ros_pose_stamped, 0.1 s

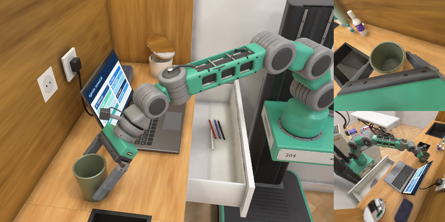R 489 -664 963, 49 -56 -67, -75 -66 0, 110. Camera 897 -400 1522, -79 -11 -61, -14 99 -1
pose: {position: {x: 0.4894, y: -0.6642, z: 0.9626}, orientation: {x: 0.834, y: -0.374, z: 0.370, w: 0.167}}
gripper: {position: 0.1100}

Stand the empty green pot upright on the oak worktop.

pose: {position: {x: 0.4883, y: -0.6635, z: 0.9635}, orientation: {x: 0.834, y: -0.374, z: 0.369, w: 0.168}}
